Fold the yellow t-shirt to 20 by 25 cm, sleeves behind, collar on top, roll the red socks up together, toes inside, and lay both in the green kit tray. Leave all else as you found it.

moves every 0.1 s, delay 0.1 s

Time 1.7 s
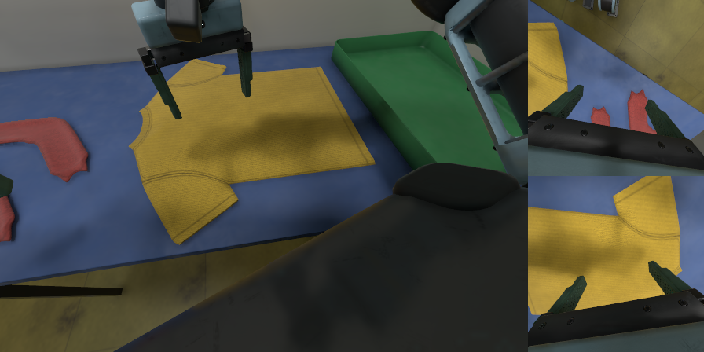C558 R478554319500600500411500454110e554511325 L415547269500600501411500454110e374512206 E473558

hold
E509494
E533479
E566458
E599437
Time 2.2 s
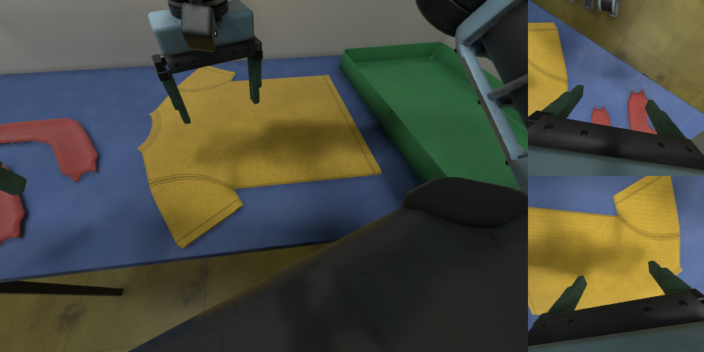C556 R484555319500600500408500460110e560512320 L417548274500600501408500460110e372512214 E477556

E623421
E634415
E628418
E608431
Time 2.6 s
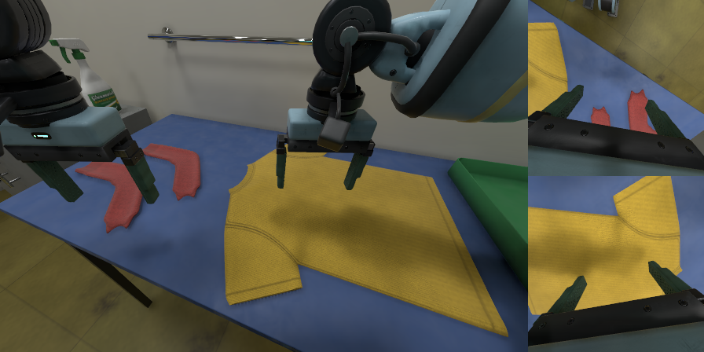C537 R528561312500600500400500510110e595518276 L448554305500600500401500510110e379518274 E506537

E575452
hold
hold
hold
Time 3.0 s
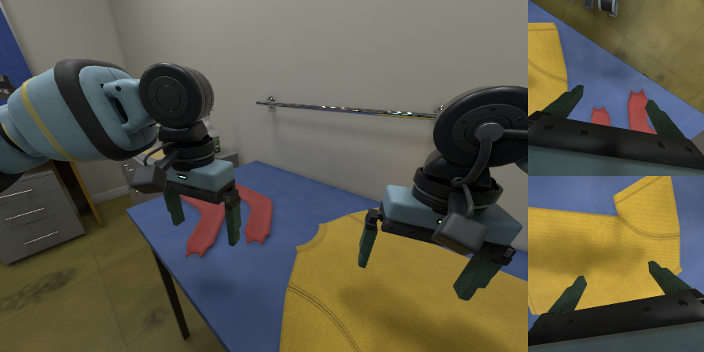C525 R553565298500600500409500541110e604522242 L474558316501600500409500541110e399523309 E524525

hold
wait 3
E493501
E472502
E441504
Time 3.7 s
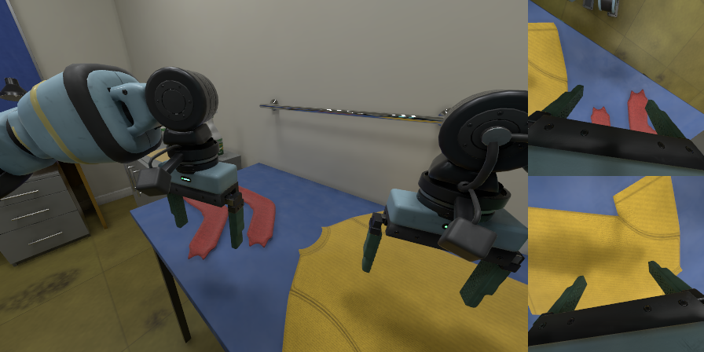C525 R552565298500600500408500540110e604522243 L474558316501600500409500541110e399523308 E524525

E408507
E380509
E360511
E352511
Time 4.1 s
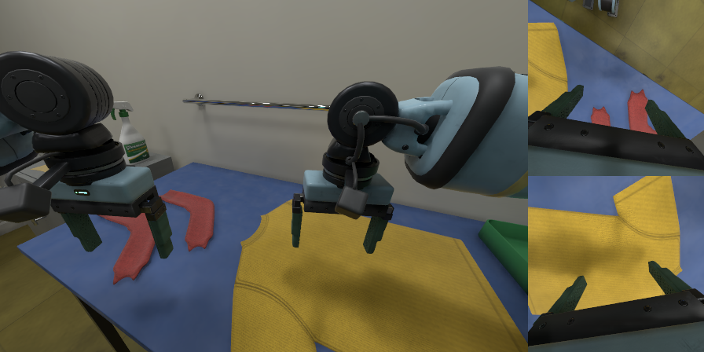C527 R522565313500600500400500502110e591522282 L442558300500600500400500503110e376522264 E502527

E357511
E374509
E401507
E436504
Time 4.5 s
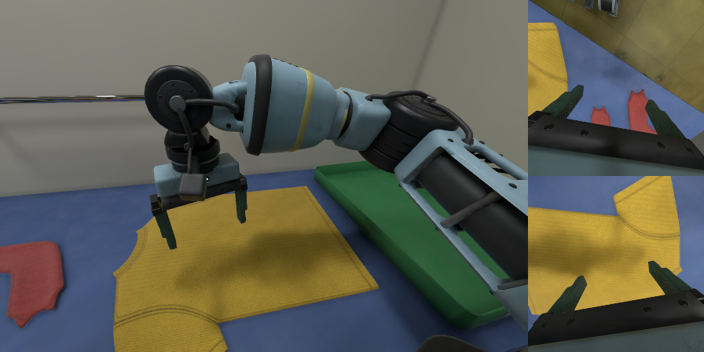C529 R470564311500600500416500446110e545521324 L412557255500600501416500446110e377521189 E467529

hold
hold
hold
hold
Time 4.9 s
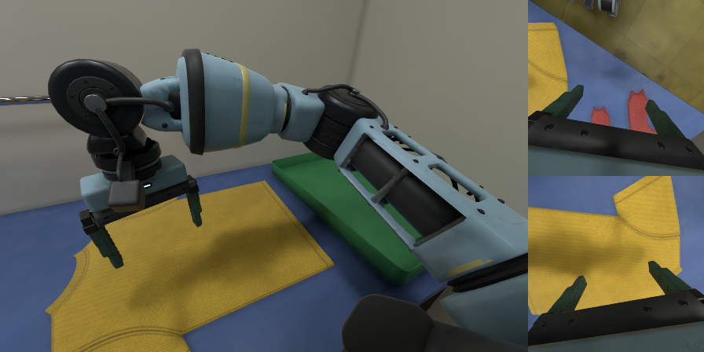C530 R457563306500600500426500433110e529521331 L409556241500600501426500433110e385521170 E458530

hold
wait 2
B500500494
B500500480
B500500462
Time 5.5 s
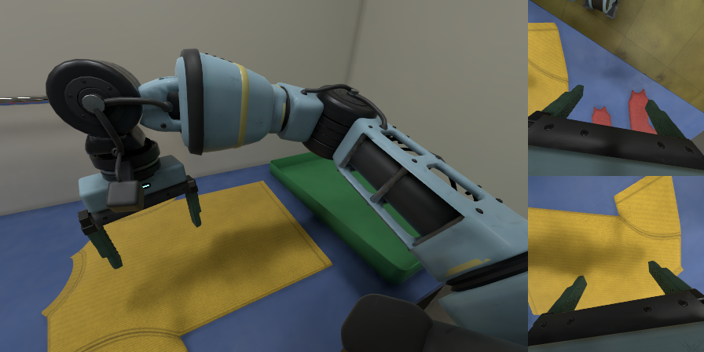C530 R457563306500600500426500433110e528521331 L409556241500600501426500433110e386521168 E458530

B500500447
B500500437
B500500434
B500500437
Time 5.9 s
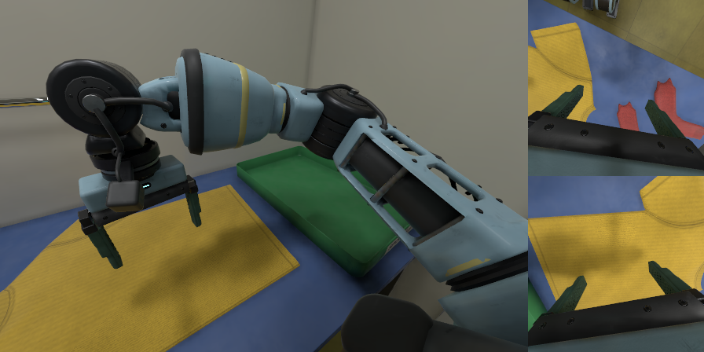C530 R457563306500600500426500433110e525521331 L409556241500600501426500433110e386521166 E458530

B500500446
B500500459
B500500476
hold
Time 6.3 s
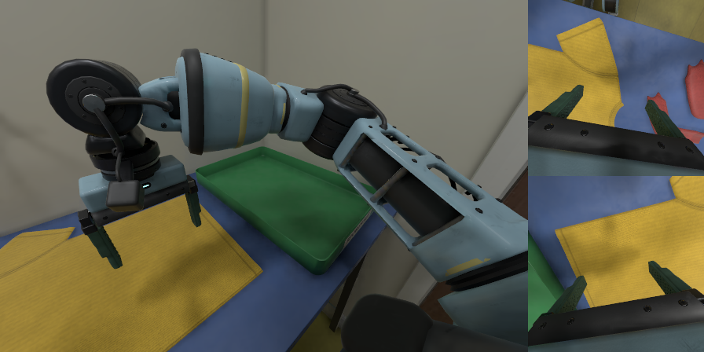C530 R457563305500600500426500432110e527521331 L409556241500600500426500433110e386521168 E458530

hold
hold
hold
hold
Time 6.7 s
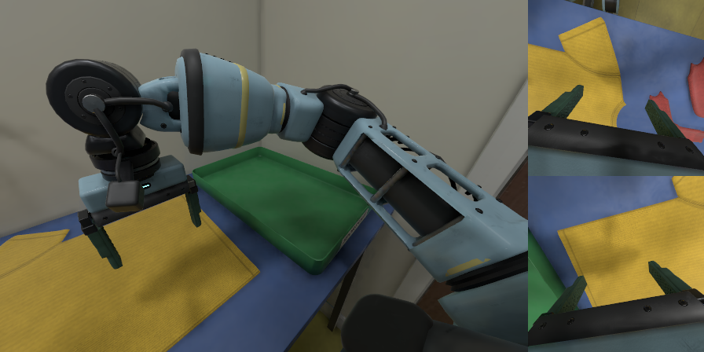C530 R457563305500600500426500433110e529521331 L409556241500600501426500433110e386521169 E458530

E506503
E528511
E561522
E594534
E616541
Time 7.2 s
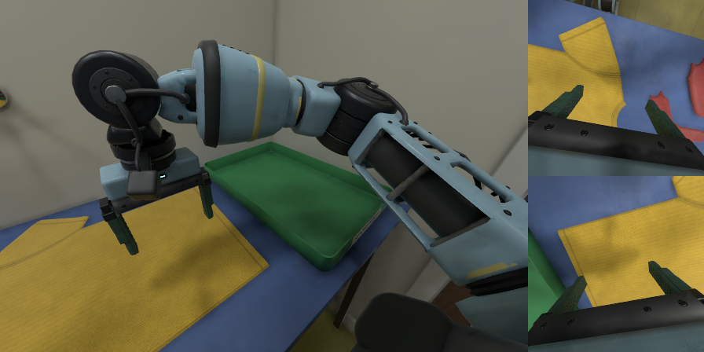C532 R465563309500600500420500440110e538520328 L410556249500600501420500440110e380520181 E464532

E621543
E607538
E576527
hold
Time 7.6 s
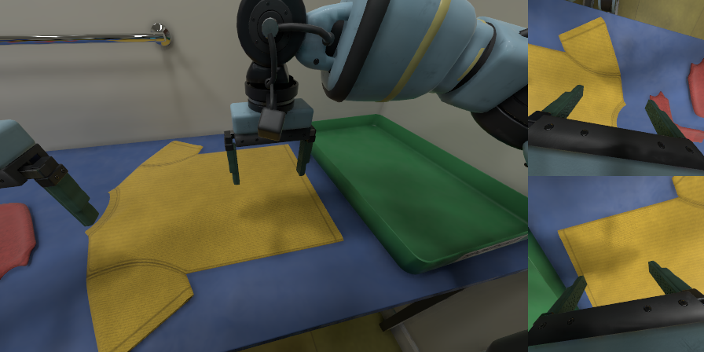C542 R507559318500600500401500485110e580516299 L430552290500600501401500485110e372517244 E492542

hold
hold
hold
hold
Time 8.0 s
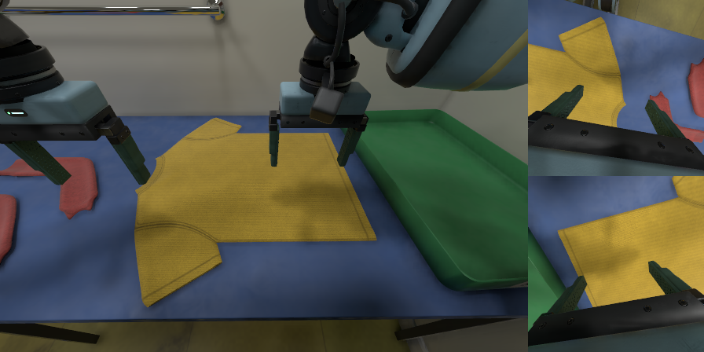C545 R519558316500600500400500499110e589515287 L440551300500600501400500499110e375516263 E500545

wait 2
R503500498500503500500 L503501497500503500500
R507500496500506500494 L505502495500506500495
R510500494500508500500 L507502493500508500500
R510501494500509500490 L509502492500509500496
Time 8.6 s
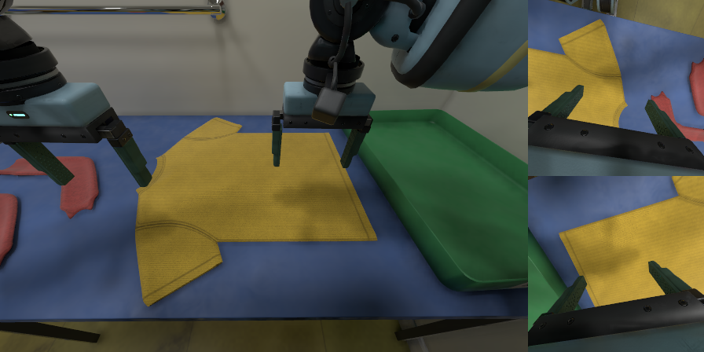C545 R521558315500600500400500504110e591515286 L441551299500600501400500504105e375516263 E500545

R511501493500511500500 L510503491500511500500
R512501493500512500486 L510504490500512500496
R513502493500512500500 L510505489500512500500
R513502492500513500495 L511505489500513500495
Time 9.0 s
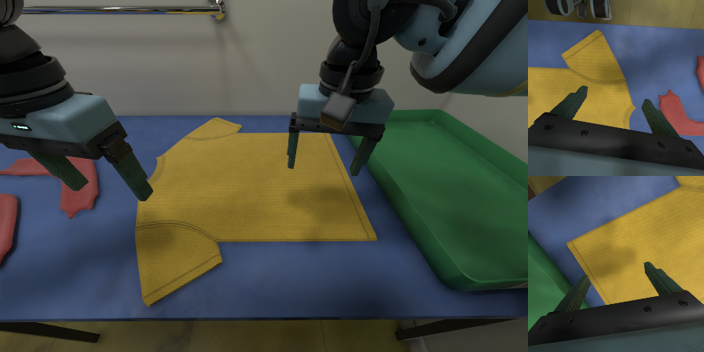C545 R525559312500600500402500519096e596515284 L445553295500600501402500519097e376516264 E500545

R514502492500515500500 L511505490499514500500
R514503492500515500494 L511506489499515500495
R514505491499515500500 L511507489500516500500e504499504
R514505491499516500494 L511507489500517500495
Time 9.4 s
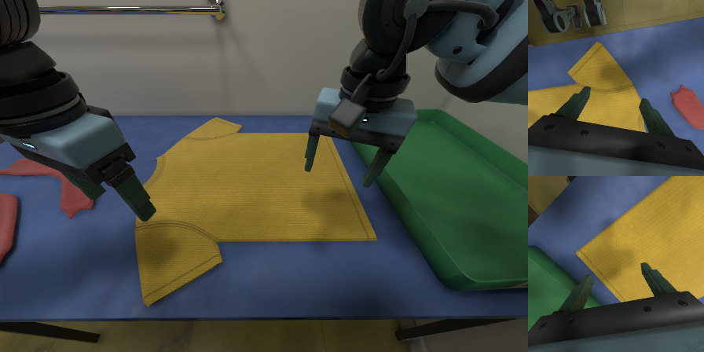C545 R531560309500600501408500539085e602516281 L450555291500600500408500539087e378517267 E500545

R513505492500517500500e513499491 L511507489500517500500
R512506493500517500494e513497490 L511509490500517500494
R512506493500518500500e512499491 L510509490500517499500
R512506493500518500494 L509509491499518499494
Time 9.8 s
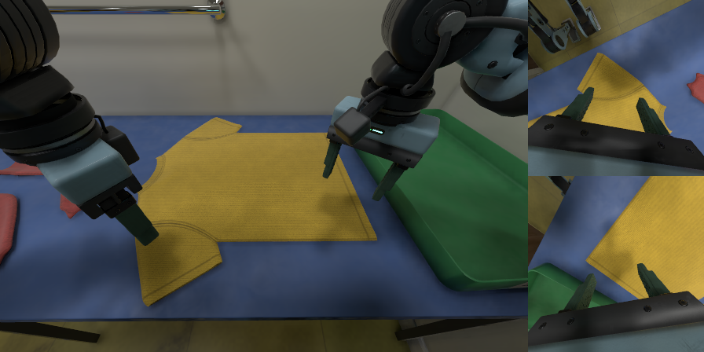C545 R537562305500600500421500561073e608515277 L454558286500600501421499561076e380517269 E500545

R511508494500518500500 L509510491499518500500
R510508494500518500494 L508511492500518500495
R509508495500518500500 L507510493500518500500
R509508495500518500494 L507510493500518500494
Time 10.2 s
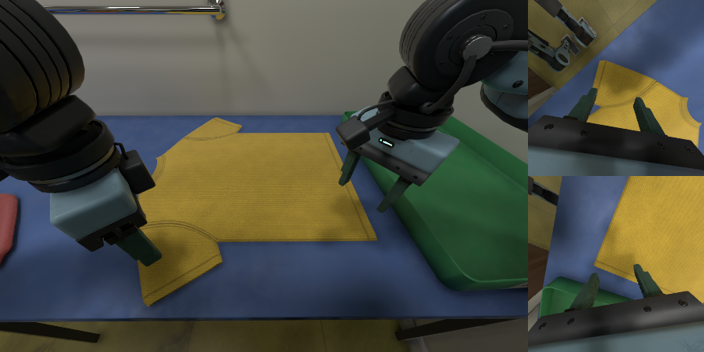C545 R541565303500600500440500580061e613516274 L458563282500600500440500580065e382519272 E500545

R508509496500518500500 L506511494500517500500e504504505
R506509496500517500495 L505511495500517500495e503504504
R504508497500517500500 L504511496500517500500e503505504
R504509498500517500495e502499497 L503511497500517500495
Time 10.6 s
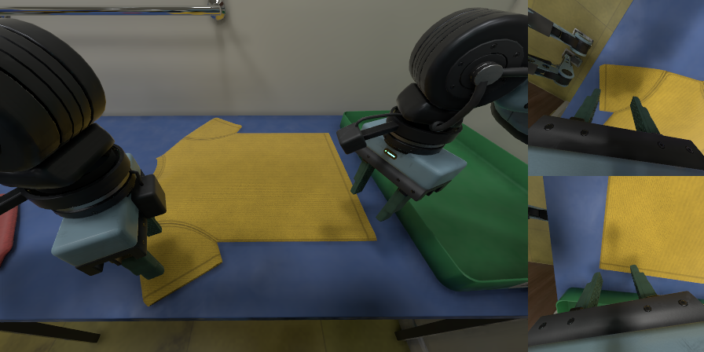C545 R545569301500600500463500593050e616518272 L461567280500600500463500593054e384521274 E500545

R504508499500516500500 L502510498500516500500
R502508499500515500495 L502510498500515500496
R502509498499514500500 L501510499500514500500
R501508499500513500500 L501509500500513500500
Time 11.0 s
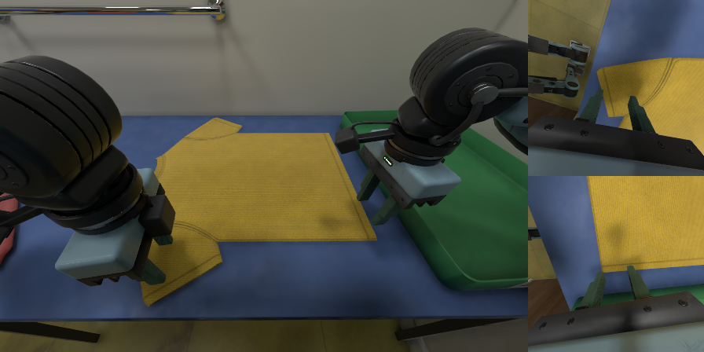C545 R546572300500600500487500599040e617518271 L462572279500600500486500599045e385524276 E500545

R500508500500508500500 L500509499500508500500
R500508500 L500509499
R500508500 L500509500
R500508500 L500508500
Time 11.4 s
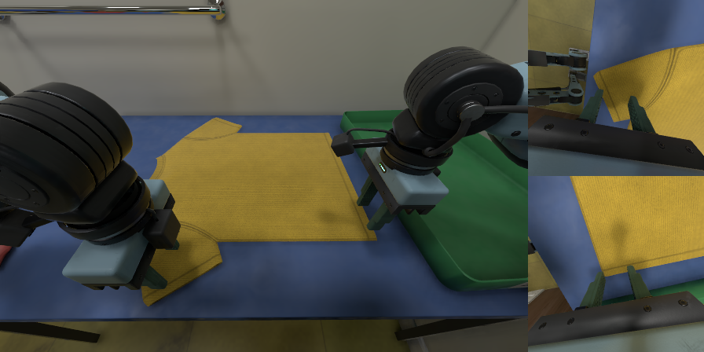C545 R546576300500600500499500600040e618520271 L462576278500600500499500600045e385527277 E500545

R500508500 L500507500
R500506500 L500506500
R500503500
R500501500
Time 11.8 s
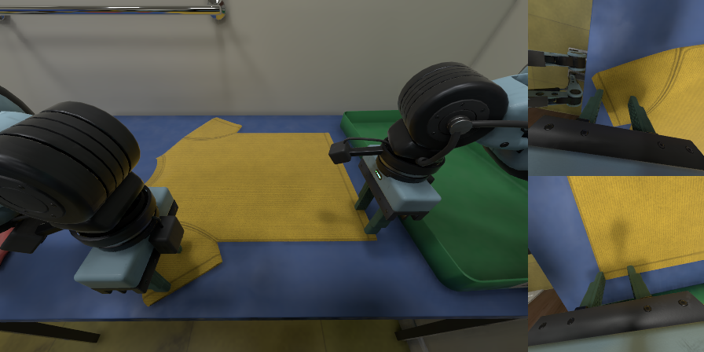C545 R546579300500600500499500600040e618521271 L462579278500600500499500600045e385529277 E500545

hold
hold
R500502500 L500502500
R500505500 L500505500
R500507500 L500507500
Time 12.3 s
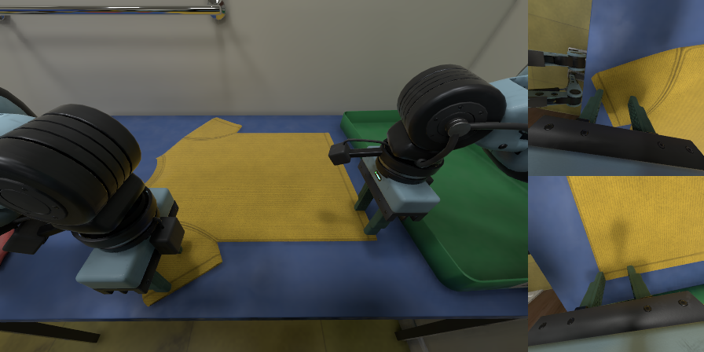C545 R547580300500600500499500600040e618521271 L462580279500600500499500600045e385529277 E500545

R500507501 L500507500
R500506500 L500506500
R500505500 L500504500
R500504500 L500503500
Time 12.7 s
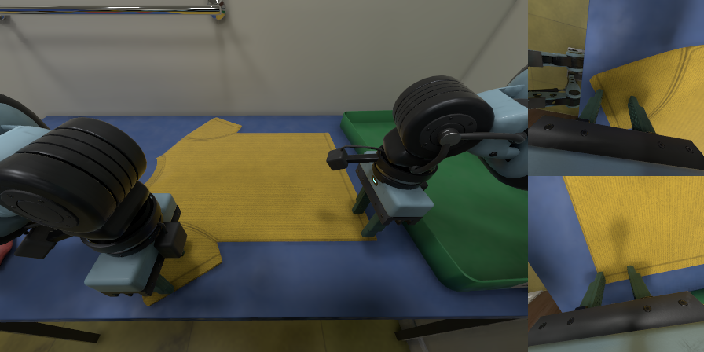C545 R546583300500600500499500600040e618523272 L462582279500600500499500600045e385531278 E500545

R500503500 L500503500
R500503500
R500503500
R500503500
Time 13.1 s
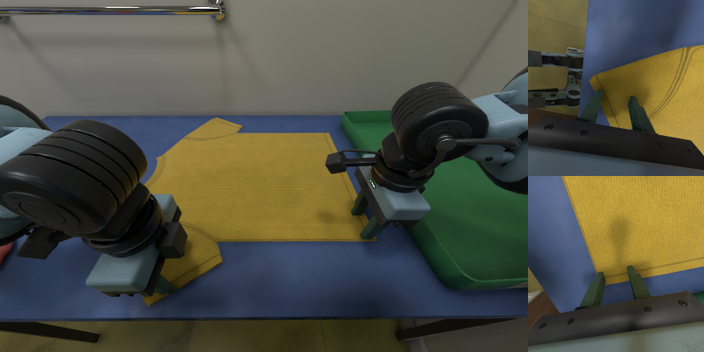C545 R546584300500600500499500600040e618524272 L462583279500600500499500600045e385531278 E500545

hold
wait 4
R500503501500500500496 L500502501500500500495
R500503502 L500502502
R500502502500500500492 L499503503500500500495
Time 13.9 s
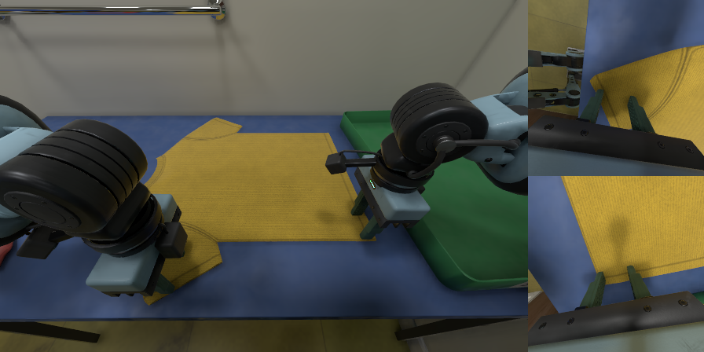C545 R546584300500600500499500600039e618524272 L462583279500600500499500600040e385531278 E500545

R500502502 L499503503
R500503503499500500497 L500502503500500500495
R500503503 L500503503
R500503503500500500496 L500503503500500500496
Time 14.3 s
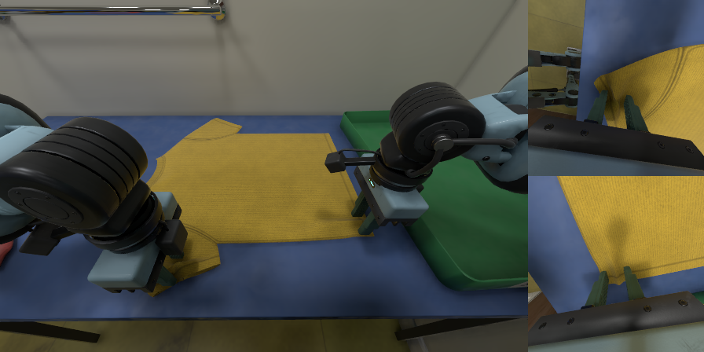C545 R546584301500600500499500600028e618524272 L462583280500600500499500600030e385532278 E500545

R500503503 L500502504
R500502503500500500496 L500503504500500500495
R500503503 L500503504
R500503503499500500496 L500502503500500500496
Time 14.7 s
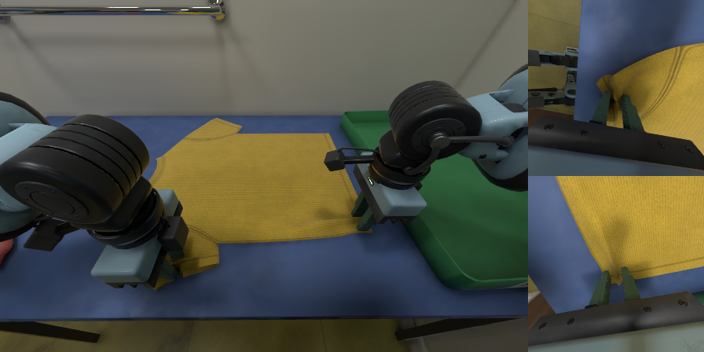C545 R546584302500600501499499600020e618524273 L462583281500600500499500600021e385532278 E500545

R500503503 L499503503
R500503503500500500496 L499503503500500500495
R500503503 L500502504
R500503503500500500494 L500503504500500501493
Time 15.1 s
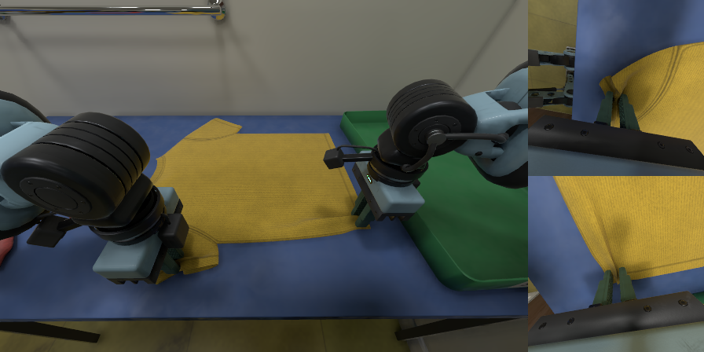C545 R546584303500600500499500600013e617524273 L462583282501600500499500600013e385532278 E500545

R500503504500500500494 L500503505500500501494
R500503504 L500503504500500500495
L500503503
hold
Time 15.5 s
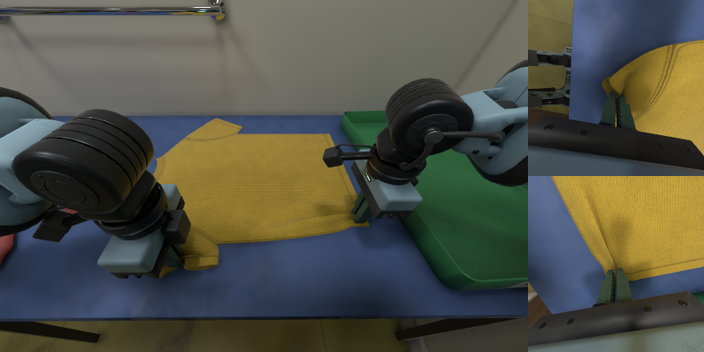C545 R546584304500600501499499600005e617524273 L462583283500600500499500600003e385532278 E500545

hold
L500502501
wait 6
R501502501 L500499502
R501501501 L500496503
R501499501 L500492503
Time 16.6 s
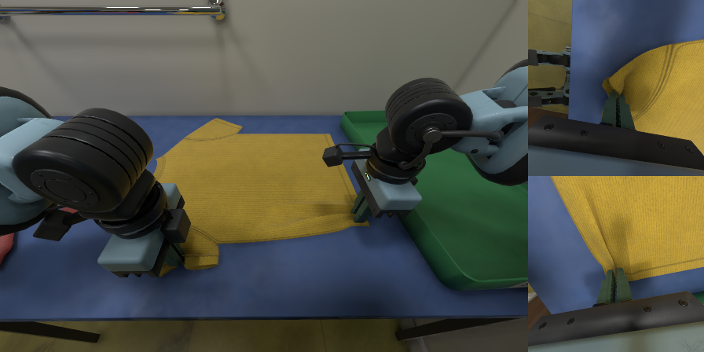C545 R546584304500600501499499600005e617524273 L462582284500600500499500600003e385532278 E500545

R500498501 L500489503
R500496502 L500487505
R500495502 L500485507
R500494503 L500484508
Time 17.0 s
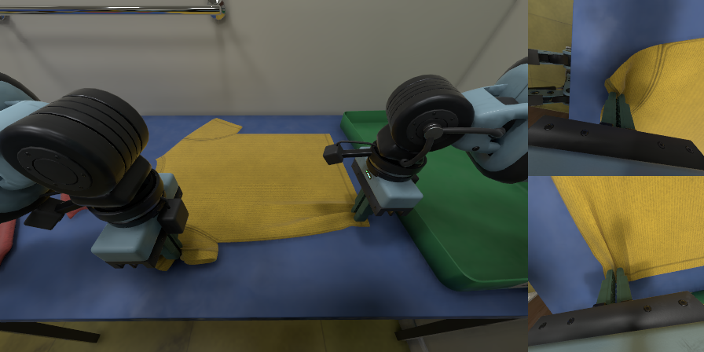C545 R546583304500600500499500600005e617524273 L462578285500600500499500600003e385530278 E500545

R500494503 L500484509
R500494503 L500483511
R500494504 L500482514
R500493505 L500483516
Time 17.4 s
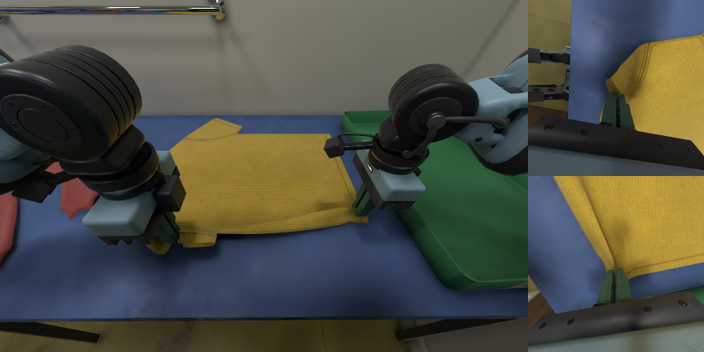C545 R546580306500600500499500600005e616523273 L462571289500600500499500600003e386527278 E500545

R500493505499500500500 L500484518
R500494506 L500485520e506492502
R500495506 L500486522e507490502
R500495507 L500488523500501501500
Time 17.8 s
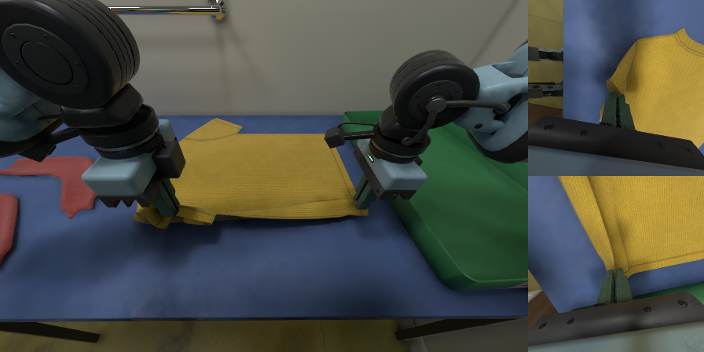C545 R546578308500600500499500600005e615522274 L462564297500600500499500600003e388524278 E500545

R500496507 L499491525
R500497508 L499493527
R500498508 L500495527
R500499508 L500498527
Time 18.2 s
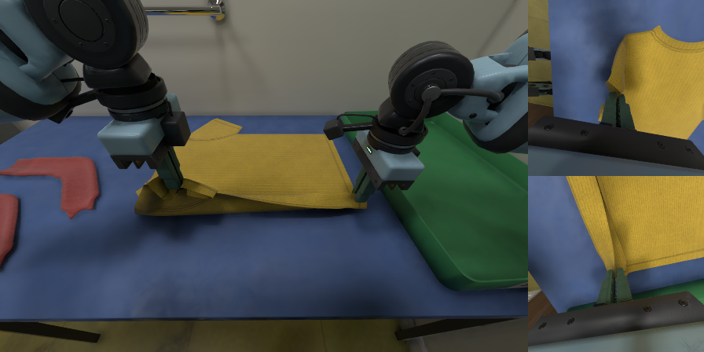C545 R546576311500600500499500600005e614521275 L462559307500600499500501600003e392523280 E500545

R500499508 L500502527
R500500508 L500505527
R500502508 L500507526
R500503507 L500509524
